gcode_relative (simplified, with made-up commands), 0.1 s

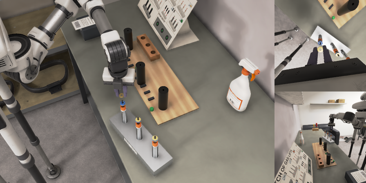R 551 -204 235, 0 1 -100, 86 -51 0, 19. Base. Camera 318 -953 1209, 23 58 -78, 91 -42 -4

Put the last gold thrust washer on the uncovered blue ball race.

G91 G1 X0.0 Y0.0 Z0.0 A0.0 B0.0 C0.0 S14.6
